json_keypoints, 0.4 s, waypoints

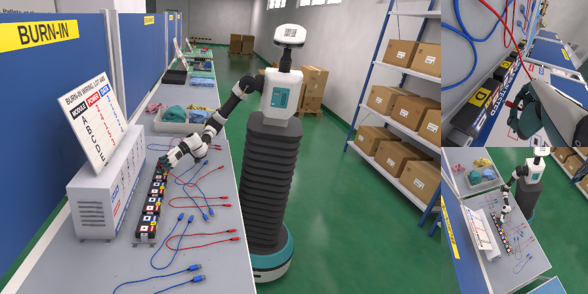R 471 -536 937, 21 -86 -45, 97 25 -2, 0, tips 19 37 105, 18 57 107, 7 45 62, -10 43 56, -22 42 51. Base. Camera 1501 -65 1619, -88 -15 -44, -20 98 8
{"arm": {"points": [445.5, -431.8, 991.3, 461.6, -538.1, 936.9, 480.9, -533.1, 936.5], "thumb": [19.0, 37.2, 105.4], "index": [18.5, 57.4, 107.1], "middle": [6.5, 44.8, 62.4], "ring": [-10.2, 42.8, 56.1], "little": [-21.9, 41.6, 51.1]}, "base": [0.0, 0.0, 0.000]}

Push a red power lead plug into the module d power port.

{"arm": {"points": [447.7, -434.7, 977.6, 465.4, -541.7, 925.3, 485.0, -536.5, 925.2], "thumb": [18.0, 44.2, 102.4], "index": [19.5, 49.4, 104.1], "middle": [6.5, 44.6, 63.0], "ring": [-10.2, 43.8, 55.1], "little": [-21.8, 42.6, 50.1]}}
